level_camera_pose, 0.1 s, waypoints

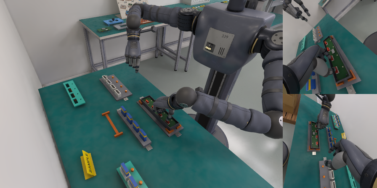R -18 473 771, 0 100 0, 3 0 -100, 16, tips 15 25 124, 15 69 126, 6 43 74, -10 40 66, -22 40 59. L 111 594 557, -3 100 0, 56 2 -83, 23, tips 15 -20 124, 15 -72 125, 7 -43 74, -10 -40 66, -21 -39 59. Base. Camera 646, 1 64 77, 100 -1 0
R495618443500600500503500400016t500500500i500500500m500500500r500500500l500500500 L528648389497600500556502417023t500500500i500500500m500500500r500500500l500500500 B500500500

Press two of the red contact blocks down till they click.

R494619442500600500503500400017i499499500 L528654389504600493555492417025t501497500i500489501
